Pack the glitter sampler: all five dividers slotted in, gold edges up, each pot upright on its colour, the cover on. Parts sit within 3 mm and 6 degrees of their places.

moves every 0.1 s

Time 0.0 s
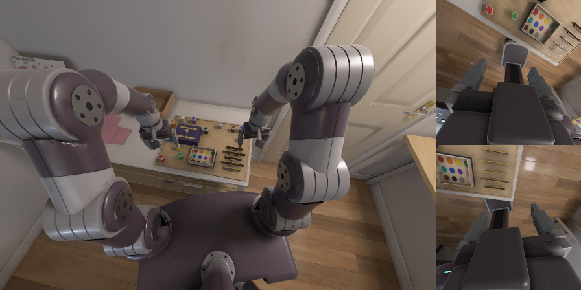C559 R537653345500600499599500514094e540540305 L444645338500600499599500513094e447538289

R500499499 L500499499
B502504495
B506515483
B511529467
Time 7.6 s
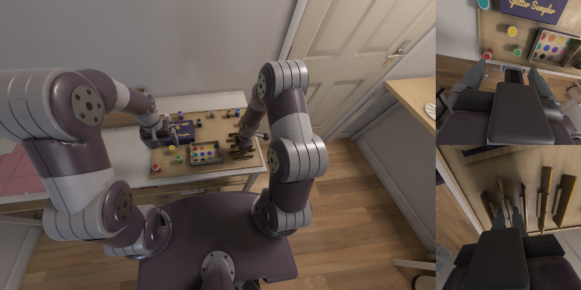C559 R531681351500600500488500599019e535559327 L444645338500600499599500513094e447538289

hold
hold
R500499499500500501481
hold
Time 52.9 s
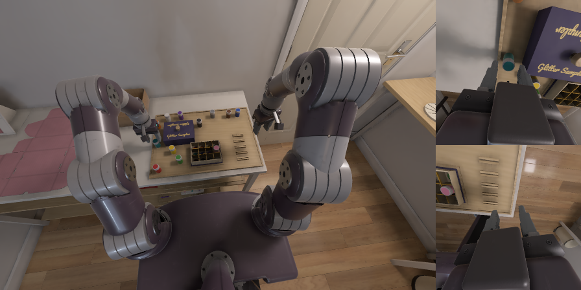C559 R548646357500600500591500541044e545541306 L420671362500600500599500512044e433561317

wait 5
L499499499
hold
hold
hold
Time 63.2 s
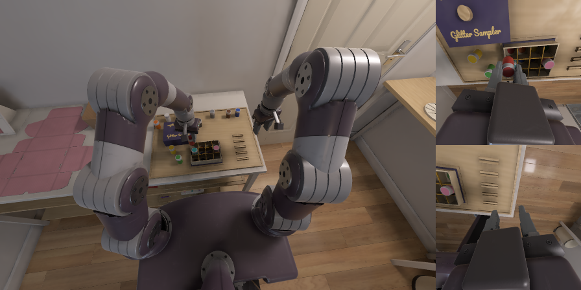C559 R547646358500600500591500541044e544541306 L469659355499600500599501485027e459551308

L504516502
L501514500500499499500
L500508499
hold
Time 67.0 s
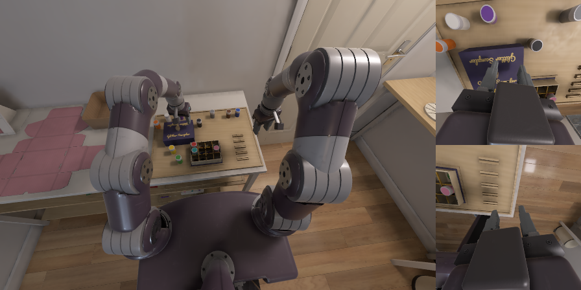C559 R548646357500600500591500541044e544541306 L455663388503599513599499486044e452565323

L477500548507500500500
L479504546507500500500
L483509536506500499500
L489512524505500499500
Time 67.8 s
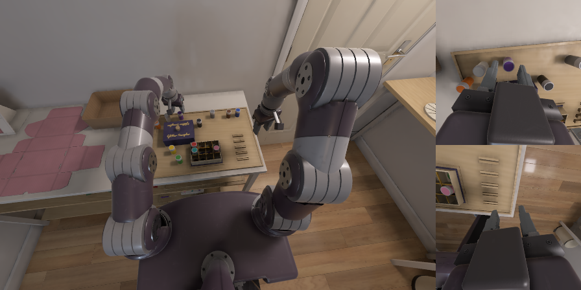C559 R548646357500600500591500541044e545541306 L445670410504597523599499485044e446584333

hold
hold
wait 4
L501507499
L502514499500500501500
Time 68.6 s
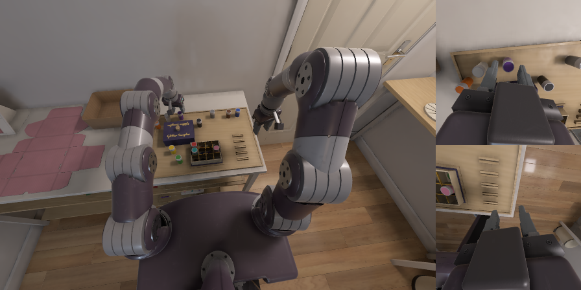C559 R548646357500600500591500541044e545541306 L446671410504597523599500485044e446584334

L501514500
L500509499501500500479
L499503499
L499500499500500500500
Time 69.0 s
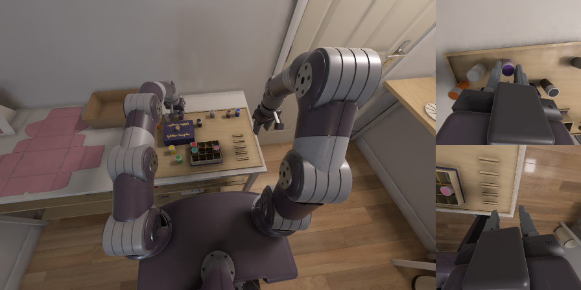C559 R548646357500600500591500541044e545541306 L446676410503597523599500485027e446587334

hold
L500497499
L501487497500500500496
L503475494500502500500
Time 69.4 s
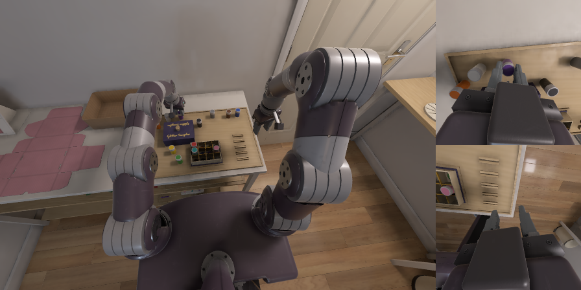C559 R548646357500600500591500541044e545541305 L446674409503597523599500486027e446586334

L511466483500509500500
L520464471500516500500
L527468461500520500500
L531476456499522500500
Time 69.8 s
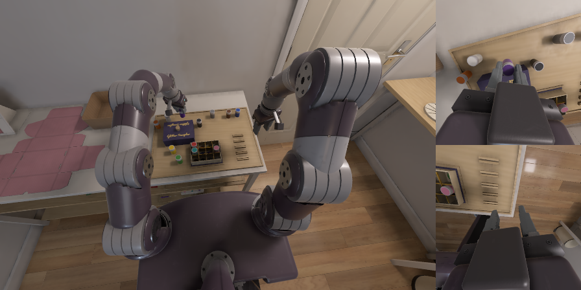C559 R548646357500600500591500541044e545541306 L454660399508597524594501466027e449568325

L533484454498522500500
L535488452498522500500
L534492451499522500500
L534495450499522500500
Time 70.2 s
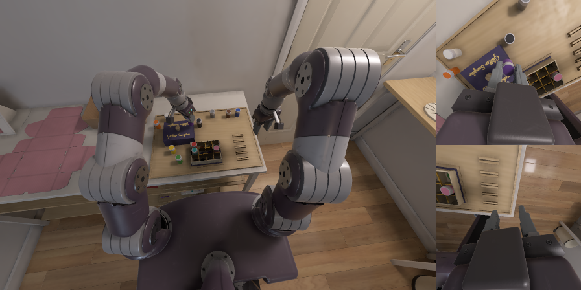C559 R548646357500600500591500541044e545541306 L466655382513597520581501441027e454555313

L534498450499522500500
L535500451499523500500
L534504452499524499500
L532508454499523499500
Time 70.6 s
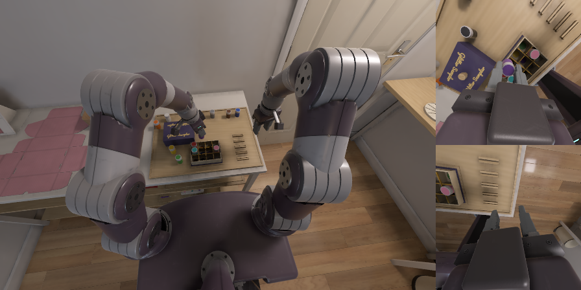C559 R548646358500600500591500541044e544541306 L482655359519597514554501416027e459549304

L522514466499517500500
L513519480499512500500
L506520491
L502516497
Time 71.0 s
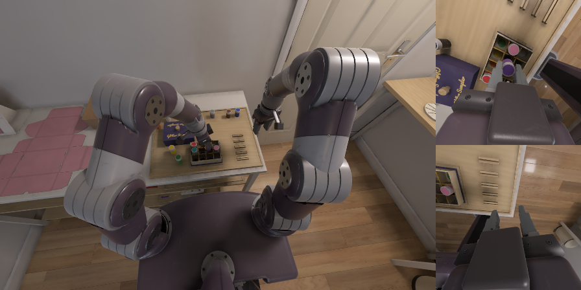C559 R547646358500600500591500541044e544541306 L489662350521597509537500407027e463551303

L500509498
hold
hold
L499499499
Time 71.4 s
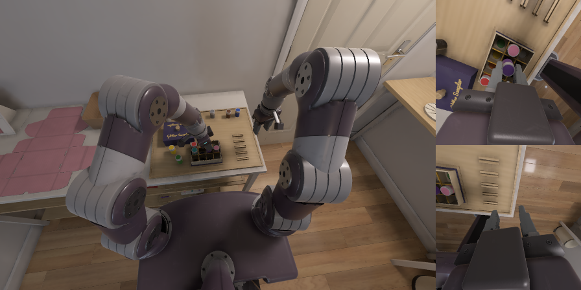C559 R548646358500600500591500541044e544541306 L489664349521597509537500407027e464552304

hold
L500501500
L501505499
L500517499
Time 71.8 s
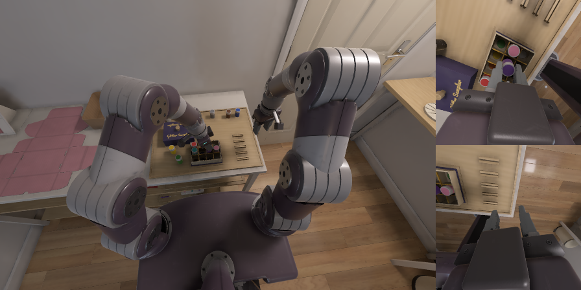C559 R548646358500600500591500541044e544541306 L489665349521597509537500407027e464553305

L500527499e505517516
L499522500e504514513
L499510500e502507506
L499503499e500502501
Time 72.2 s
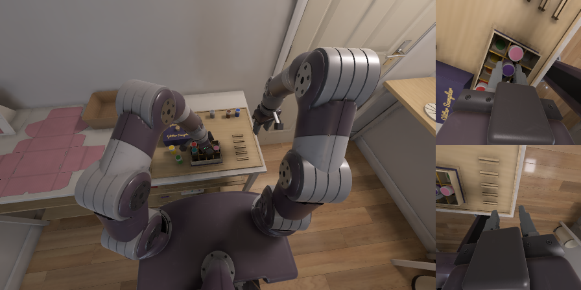C559 R547646357500600500591500541044e544541306 L489674349521597508537500407027e465558309

L500501498e500502501
Le501502501
hold
hold
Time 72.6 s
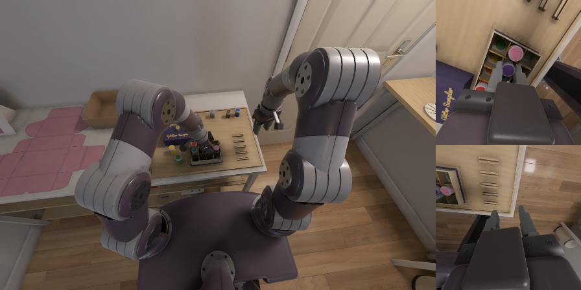C559 R548646358500600500591500541044e544541306 L489674350521597509537500407027e465558310

hold
L500499499
hold
hold
hold
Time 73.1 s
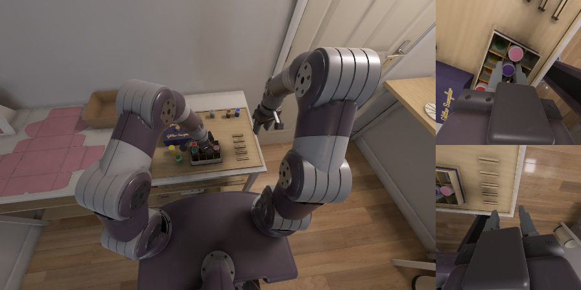C559 R547646358500600500591500541044e544541306 L489674350521597509537500407027e465558310

R497496507501502500500 L499499499500500500517
R494495518501504501500 L499498499
R489498532502505501500 L499489499
R486504544504506501500 L497479499500499500500
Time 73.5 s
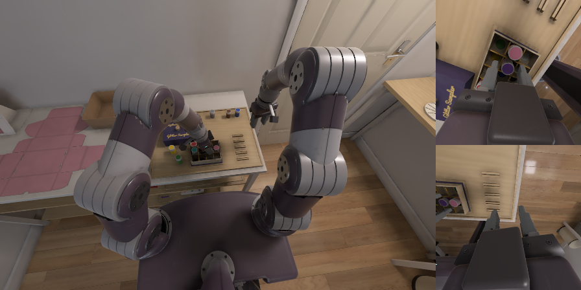C559 R544645368499600502594500535044e544544311 L489671350521597509537500407044e465557309

R484507549504507501500 L485469497500493501500
R484510548504507502500 L471463496499486503500
R484512548505507502500 L458465495497481504500
R485514547505507501500 L451472494497479504500
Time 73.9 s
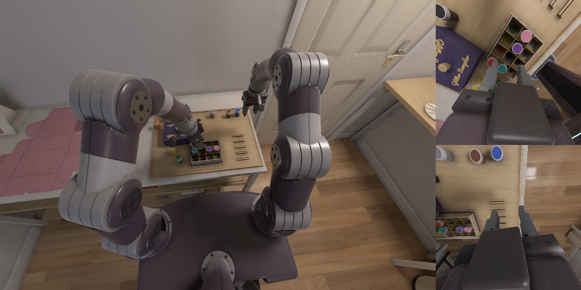C559 R538650389498600507597500525044e541553325 L476657348516598511556500417044e459547300

R485516547505507501500 L447478494497478504500
R485519547505507501500 L445482494496478504500
R486523544505506501500 L444484494495478504500
R488526539504506501500 L444486493495478504500
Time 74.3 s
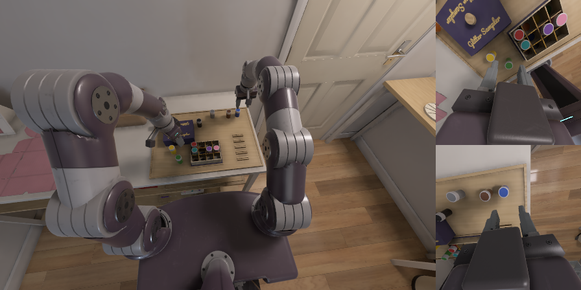C559 R532659408498599512599500516044e538569338 L453649346508599509580499440044e450541293

R492526527504505500500 L444488493495478504500
R496524515503503500500 L444490492495478504500
R498519506 L446492492495478503500
R500512502 L453495493495479503500
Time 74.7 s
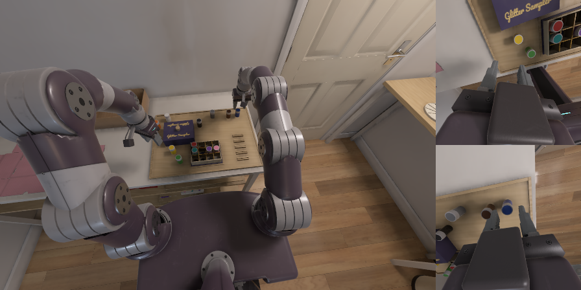C559 R531669415498599515599500512044e537580344 L430645344502600504595499468044e442540291

R500506500 L466498495496483502500
L480501496497489502500
L491501498
L497501499499498501500
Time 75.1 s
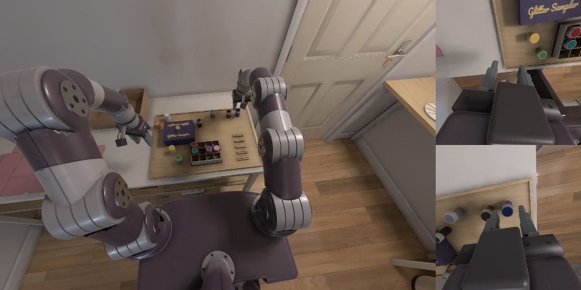C559 R531670415498599515599500512044e537581344 L423646343500600500598500481044e438541293

hold
L500499499
R500501499
R499507498
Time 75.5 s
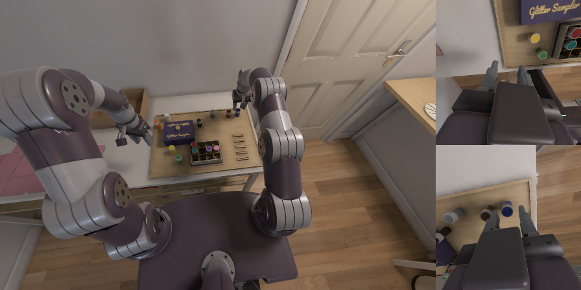C559 R531670415498599515599500512044e537582345 L422646343500600500598500482044e438541293

R498514498501500500500
R498513499
R499509499500500500479
hold
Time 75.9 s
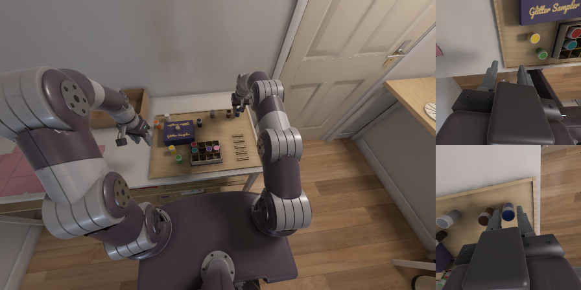C559 R530676415498599515599500512027e536584345 L423646343500600500598500482044e438541293

hold
hold
R500497499
R500488499500500500496
R499477497500499500500
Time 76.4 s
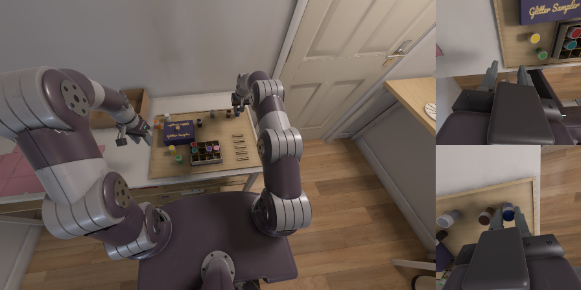C559 R530674415498599515599500512027e536583345 L422646343500600500598500482044e438541293

R491468487500491500500
R482465474500483500500
R474470464500478500500
R469478457499476500500
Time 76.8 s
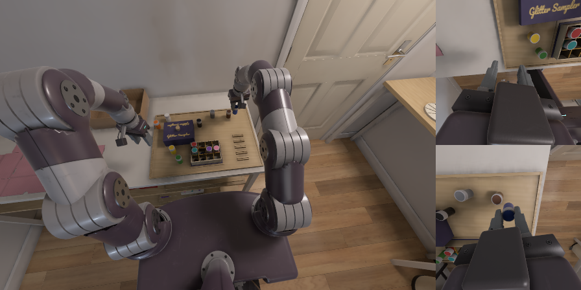C559 R523661406495599516595500532027e534569337 L422646343500600500598500482044e438541293

R467486454499476500500
R467489454499476500500
R467491453499476500500
R466493452499476500500
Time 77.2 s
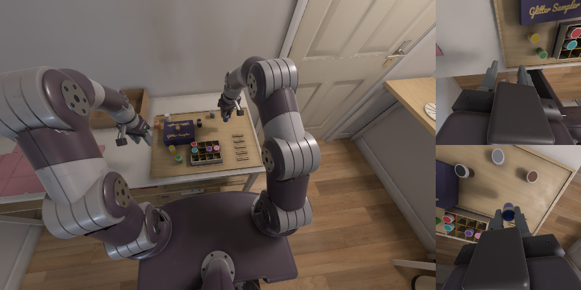C559 R509656387490599513578499563027e529557326 L423646343500600500598500482044e438541293

R466495452499476500500
R466496452499476500500
R467498452499476501500
R467500453499475501500
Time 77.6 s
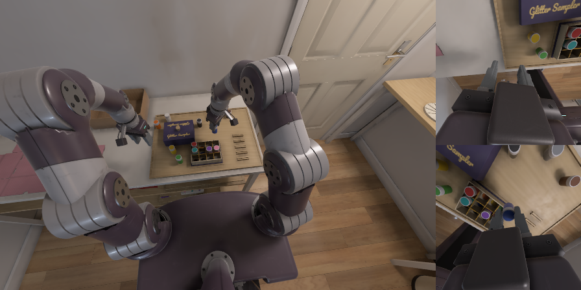C559 R497654370487599510555499583027e523551315 L423646343500600500598500482044e438541294

R467503453499474500500
R470507456499475500500
R478513468499480500500
R487518481499487501500
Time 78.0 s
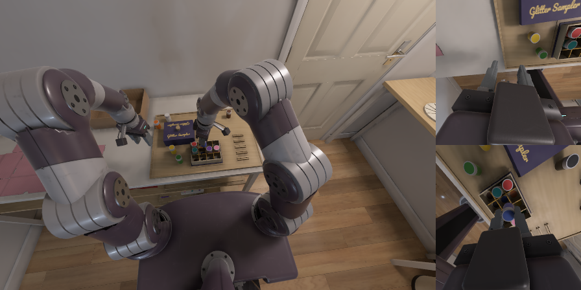C559 R483657351485599504519499598027e518550310 L423646343500600500598500482044e438541294

R495519492
R499516497
R501509498
hold
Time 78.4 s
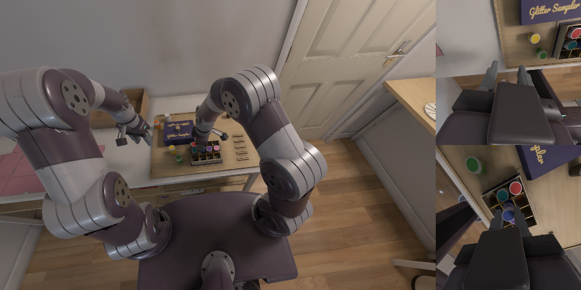C559 R481664348484599502515500599027e515553312 L423646343500600500598500482044e438541293

R501499499
hold
hold
R501501499
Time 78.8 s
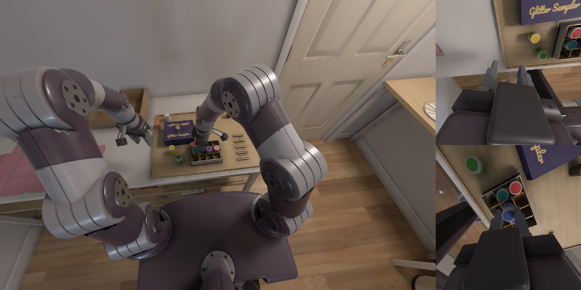C559 R481664349484599502515500599027e515553312 L423646343500600500598500482044e438541294

R501505499
R500517499
R500527500
R501521500
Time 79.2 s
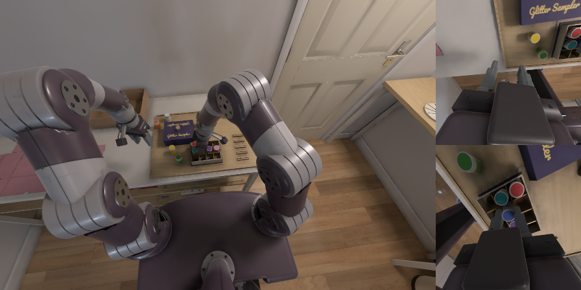C559 R481673348484599501515501599027e513557315 L423646343500600500598500482044e438541294

R501510499501500500500
R501503499
hold
hold
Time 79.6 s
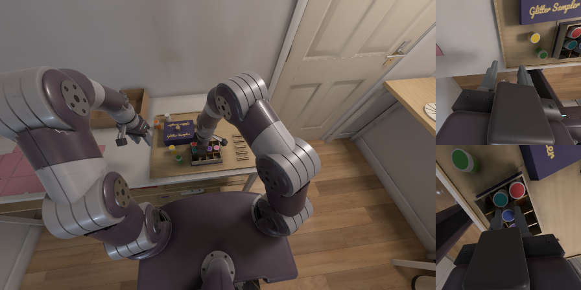C559 R481674349484599503515499599027e512559316 L423646343500600500598500482044e438541294

hold
R501501499499500500517
hold
hold
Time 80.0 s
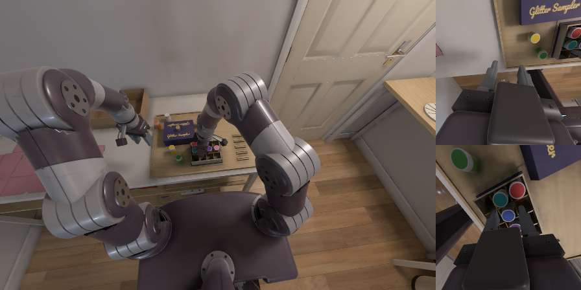C559 R481675349484599502515500599044e512559316 L423646343500600500598500482044e438541294

hold
R501497499
R501489499
R502481502500501500500
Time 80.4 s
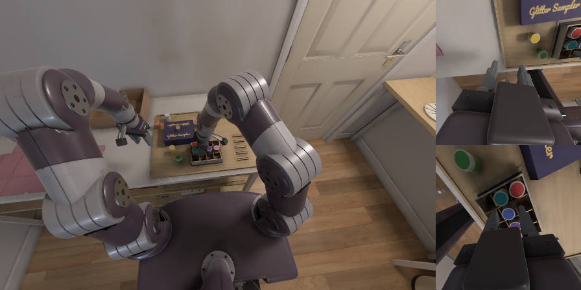C559 R482672348484599502515500599044e513558315 L423646343500600500598500482044e438541294

R508480514501510500500
R517484528500520500500
R523489540500525500500
R526493546500526500500
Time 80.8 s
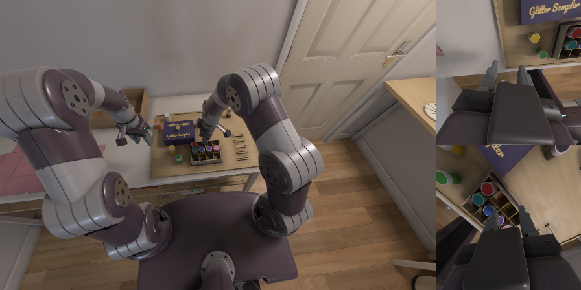C559 R488666362485599506542500591044e517556317 L423646343500600500598500482044e438541294

R528495549500527500500
R529496549500527500500
R529498548501526499500
R528499548501526499500
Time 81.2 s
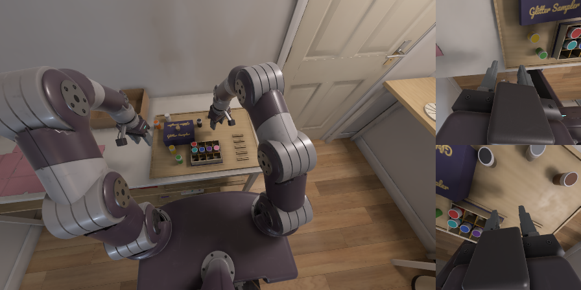C559 R500665383489599511574500568044e523560326 L423646343500600500598500482044e438541293

R528500548501526500500
R528500549501527500500
R528501548501527500500
R527503545501527500500
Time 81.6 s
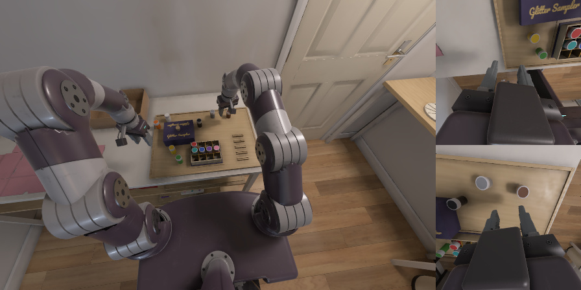C559 R512665403494599514594501534044e528570336 L423646343500600500598500482044e438541293

R522505536501523500500
R516507526501518500500
R508510514501511499500
R502511504
